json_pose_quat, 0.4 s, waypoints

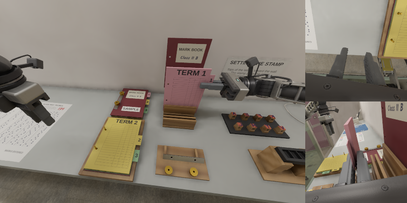R 488 -152 195, 3 100 -1, 100 -3 0, 6. L 315 337 166, 0 0 -100, -21 -98 0, 32. Base. Head 4 42. Camera 124 6 429, 74 5 -67, 7 -100 0
{"right": {"position": [0.488, -0.152, 0.195], "rotation": [0.490, -0.511, -0.493, -0.506], "gripper": 0.006}, "left": {"position": [0.315, 0.337, 0.166], "rotation": [0.002, 0.994, -0.105, 0.000], "gripper": 0.032}, "base": [0.000, 0.000, 0.000], "head": [0.070, 0.732]}

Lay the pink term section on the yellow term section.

{"right": {"position": [0.488, -0.152, 0.266], "rotation": [0.491, -0.509, -0.491, -0.508], "gripper": 0.000}, "head": [0.069, 0.731]}
